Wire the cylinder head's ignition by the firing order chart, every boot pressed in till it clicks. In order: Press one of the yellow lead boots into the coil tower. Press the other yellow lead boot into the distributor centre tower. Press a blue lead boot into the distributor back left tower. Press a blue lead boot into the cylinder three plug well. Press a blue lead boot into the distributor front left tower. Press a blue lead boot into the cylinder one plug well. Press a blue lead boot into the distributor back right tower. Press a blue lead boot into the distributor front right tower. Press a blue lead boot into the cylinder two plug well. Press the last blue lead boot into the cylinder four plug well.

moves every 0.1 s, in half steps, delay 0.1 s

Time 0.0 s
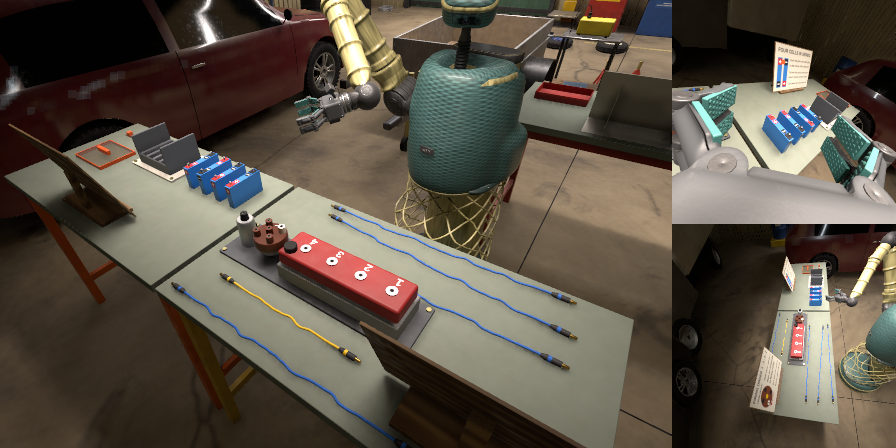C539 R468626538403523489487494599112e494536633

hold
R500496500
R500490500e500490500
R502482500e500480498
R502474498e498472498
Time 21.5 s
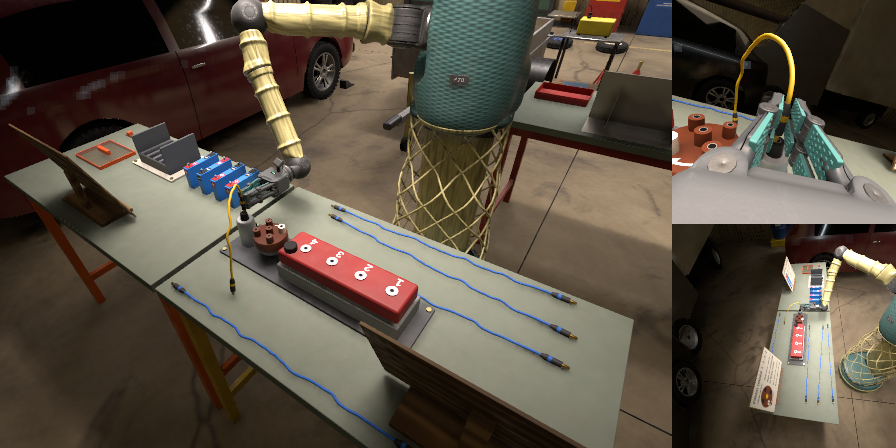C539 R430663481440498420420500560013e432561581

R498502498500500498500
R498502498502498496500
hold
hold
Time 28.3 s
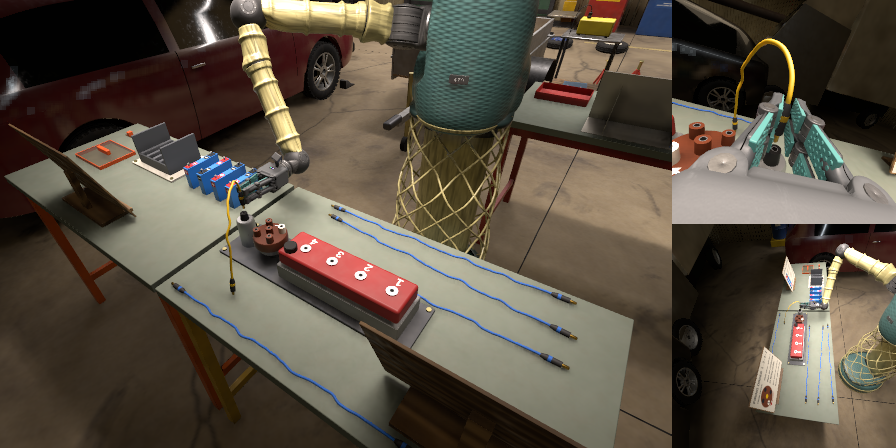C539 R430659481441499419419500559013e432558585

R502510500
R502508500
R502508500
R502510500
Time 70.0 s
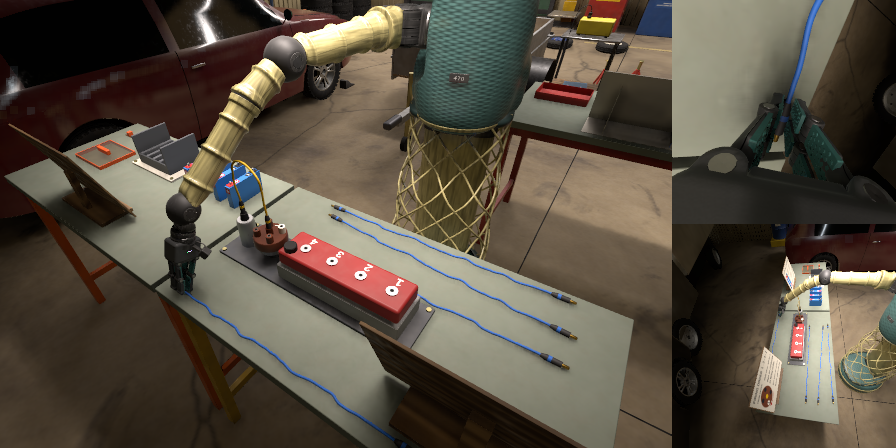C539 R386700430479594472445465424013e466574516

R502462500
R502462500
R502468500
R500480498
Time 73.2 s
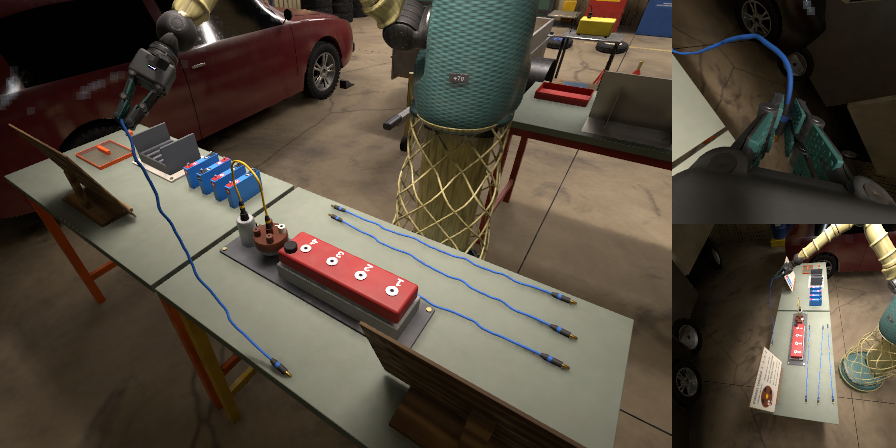C539 R389581444459555428417444505013e468489575

R604524492480514498500e493500521
R604530489480514496500e489510505
R605532485478514495500e482520496
R605534485478514497500
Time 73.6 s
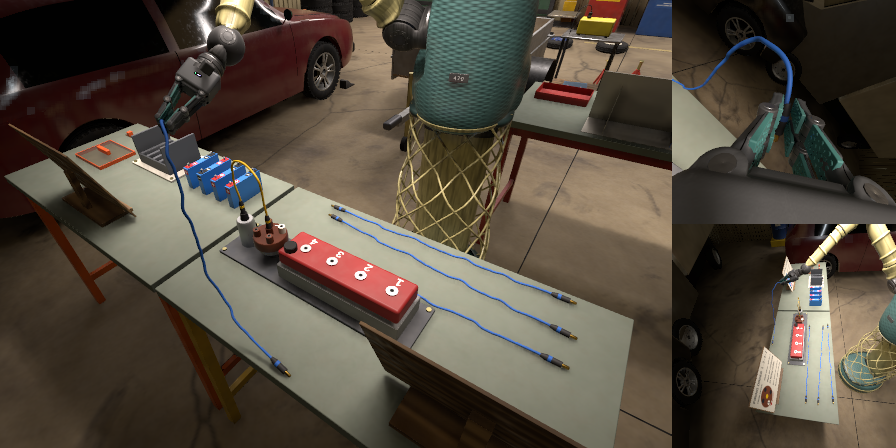C539 R411586444451545425418448523013e467488580

R603538484478514497500
R601540484478514497500
R598544486478514497500e489536444
R598546486478514497500e496536431
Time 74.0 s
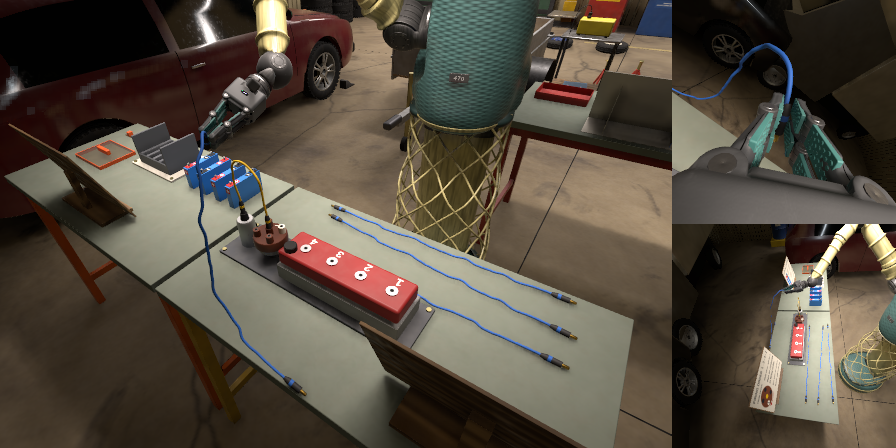C539 R434594440443534425420455540013e463495574

R598550490478514497500e499542423
R595554495480514498500e504546416
R591560499480514498500e509552410
R584564502478514497500e511560407
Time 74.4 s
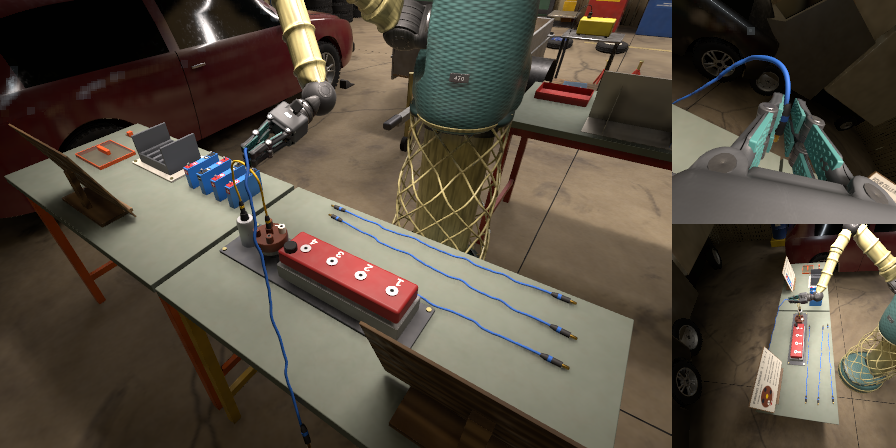C539 R455605439436524427425465555013e463503557

R579572510478514497500e514570405
R572576519478514497500e513578407
R561584528478514499500e511590413
R548588534478514499500e507598422
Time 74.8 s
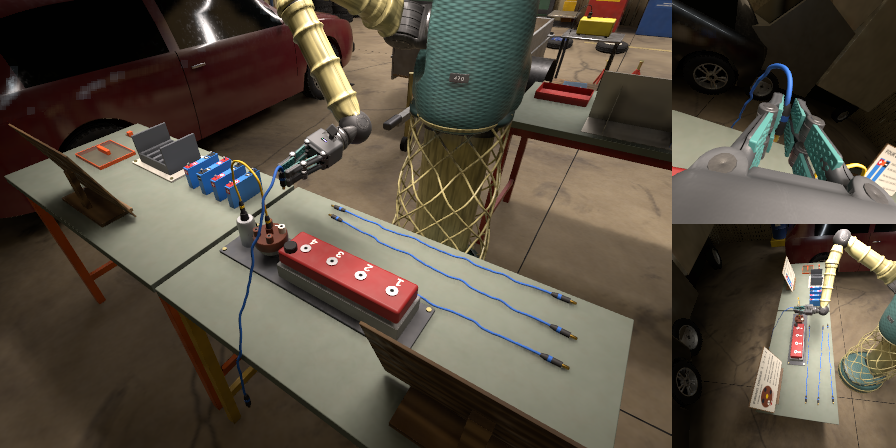C539 R472620441428514432431477568013e465518537

R533592540478516497500e504604434
R521594543478516497500e499606445
R505590545480514498500e492602463
R489580543482512498500e488590480
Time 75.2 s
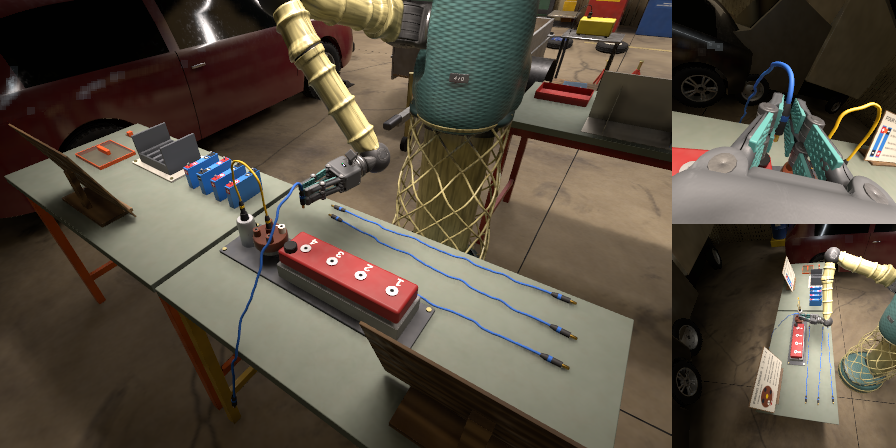C539 R480640449421505439439490579013e466540523

R471562537486510498500
R460546529492506499500
R451530520496504500500
R448522512498502500500
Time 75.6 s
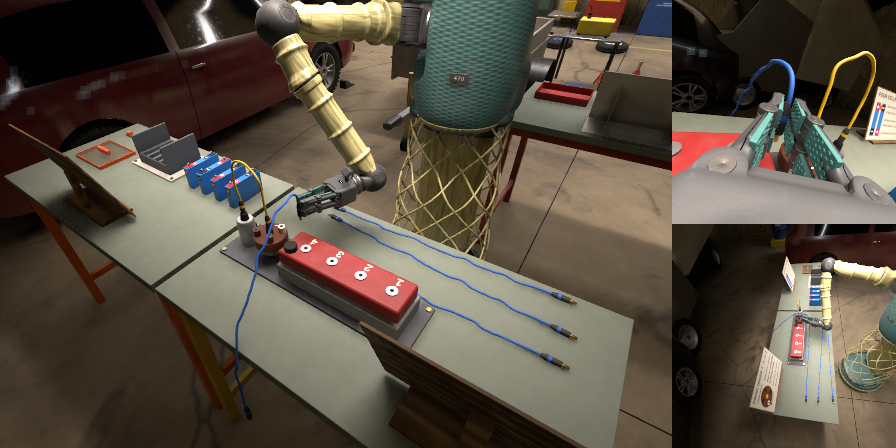C539 R475654457417500445445499583013e462555522

R447516504
R448516498e488500515
R451514492
R455512486
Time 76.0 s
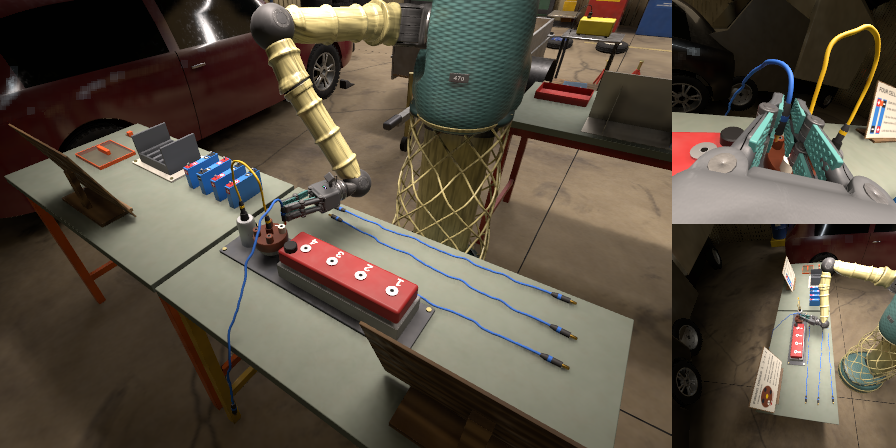C539 R463659459416500446446500584013e458557526

R463510487
R471508488
R481506490
R489504493
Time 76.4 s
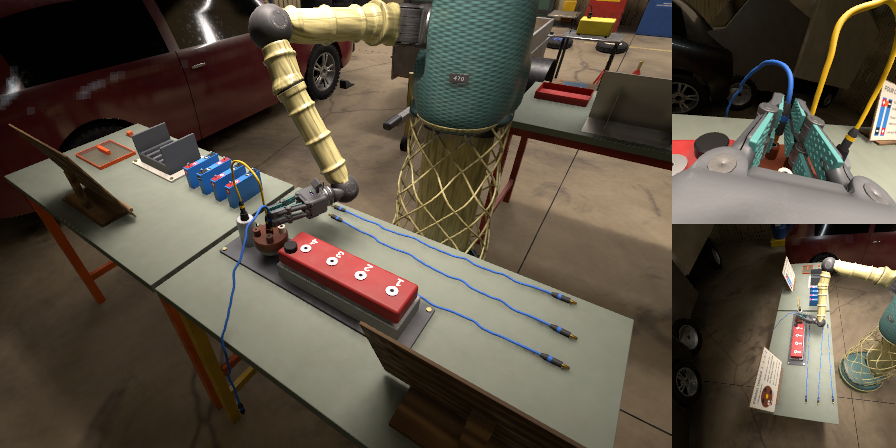C539 R454662456416500446446500584013e457558528

hold
R500500498
hold
hold
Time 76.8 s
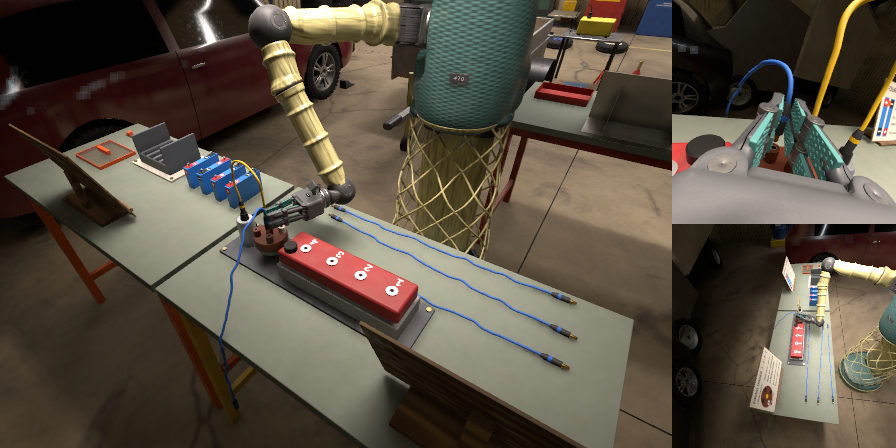C539 R453662455416500446446500584013e456558528

hold
hold
hold
hold
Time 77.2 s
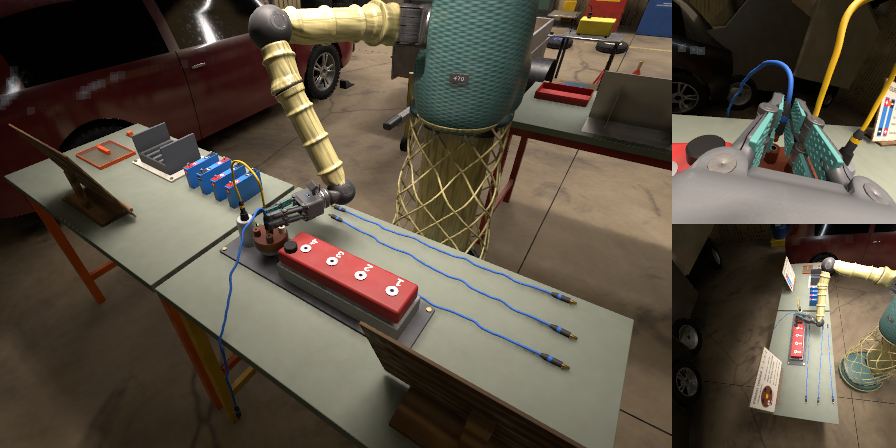C539 R453662455416500446446500584013e456558528

hold
hold
hold
hold
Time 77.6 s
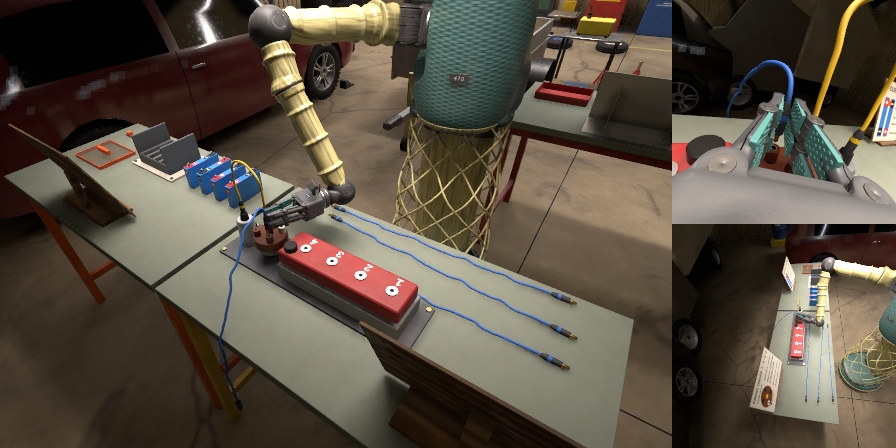C539 R453662455416500446446500584013e456558528

hold
hold
hold
hold
